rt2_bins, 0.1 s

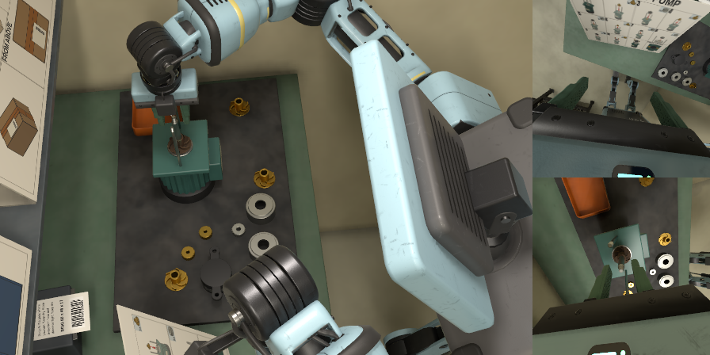R 510 -459 230, -2 -10 -99, -99 16 1, 35. L 442 121 460, 0 0 -100, 0 -100 0, 110. Base. Camera 488 421 1337, -9 -54 -84, -98 22 -4

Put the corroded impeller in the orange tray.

0 127 128 113 128 128 128 173 128 128 128 128 128 128 0 128 128 128
